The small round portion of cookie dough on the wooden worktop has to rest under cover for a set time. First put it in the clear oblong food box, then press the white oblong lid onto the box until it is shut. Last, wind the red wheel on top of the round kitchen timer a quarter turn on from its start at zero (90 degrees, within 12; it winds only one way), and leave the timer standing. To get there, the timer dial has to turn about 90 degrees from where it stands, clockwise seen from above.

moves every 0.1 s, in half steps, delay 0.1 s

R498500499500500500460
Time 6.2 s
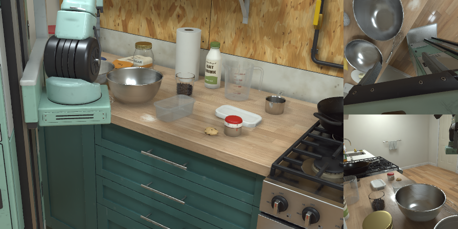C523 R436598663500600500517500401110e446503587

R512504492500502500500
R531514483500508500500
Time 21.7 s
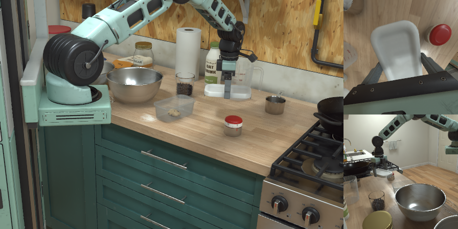C523 R556645647503600500489500401097e503543595

R428498499501462494500
R428498499501464494500
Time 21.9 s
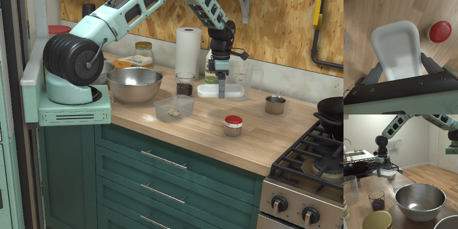C523 R549645646506600500503500400097e499538595

R429500497501464494500
R428500499501462494500
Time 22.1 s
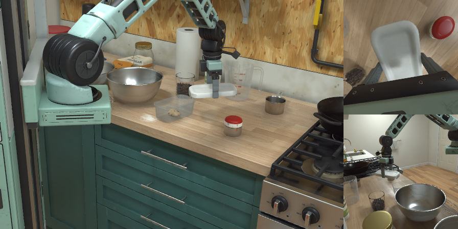C523 R542645646508600502515500401097e496533595

R430498500501462494500
R430498500502464495500
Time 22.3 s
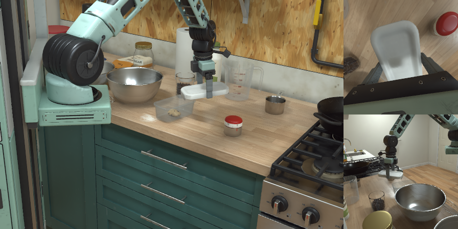C523 R535645646510599503529500404097e492529594

R428498499502464495500
R428500499502464495500
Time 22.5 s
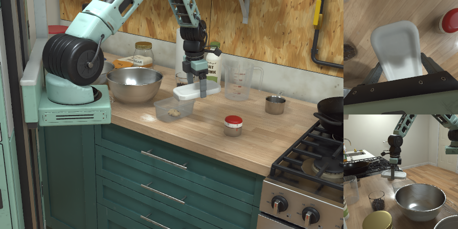C523 R528645646512599506541500409097e489526594

R428500501502462495500
R430500500504464495500
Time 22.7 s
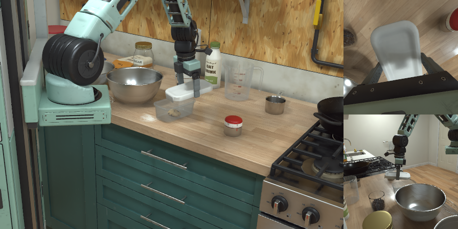C523 R520645646513599508553500415097e486523594

R436498501504470495500
R445498500503478497500
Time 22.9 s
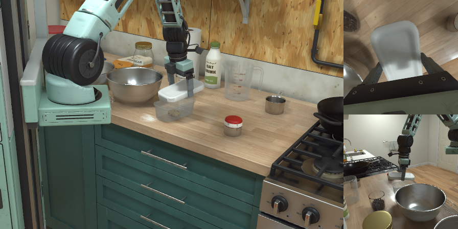C523 R513646646513598511563500422097e483521593

R467498501501486498500
R487500499
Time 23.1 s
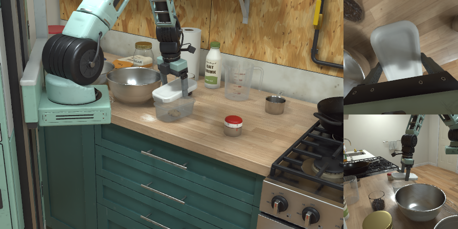C523 R508645647514598513568500427097e480519594

hold
hold
